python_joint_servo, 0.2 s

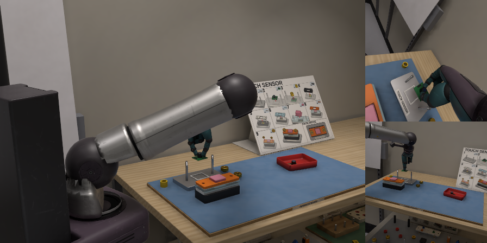R joints 40 67 75 80 -28 71 -80, 550 94 113, 0 -1 -100, -27 96 -1, 4, tips 15 34 124, 16 59 125, 6 45 63, -10 43 56, -22 42 51. Torso joints 687. Base. Camera -451 -729 571, 72 64 -26, 66 -75 -1
arm.servo_j([0.694, 1.166, 1.307, 1.389, -0.483, 1.237, -1.403])
arm.gripper.move(0.004)
arm.move_thumb(0.015, 0.034, 0.124)
arm.move_index(0.016, 0.059, 0.125)
arm.move_middle(0.006, 0.045, 0.063)
arm.move_ring(-0.010, 0.043, 0.056)
arm.move_little(-0.022, 0.042, 0.051)
torso.move(0.687)
base.move(0.000, 0.000, 0.000)

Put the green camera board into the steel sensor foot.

arm.servo_j([0.676, 1.149, 1.266, 1.428, -0.535, 1.176, -1.388])
arm.gripper.move(0.000)
arm.move_thumb(0.016, 0.043, 0.120)
arm.move_index(0.017, 0.049, 0.122)
arm.move_middle(0.006, 0.044, 0.063)
arm.move_little(-0.021, 0.041, 0.052)
